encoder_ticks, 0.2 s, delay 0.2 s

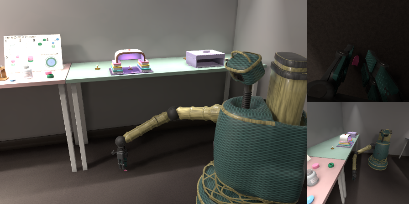R joints 73 33 83 66 83 70 -138, 889 -249 47, -1 -2 -100, -11 -99 2, 28. Torso joints 41. Base. Camera 278 1282 1233, 21 -91 -36, -98 -22 -1
2881,2424,2987,2801,2990,2847,476,28,41,0,0,2048

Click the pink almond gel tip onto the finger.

2868,2414,2983,2780,2989,2831,462,28,41,0,0,2048
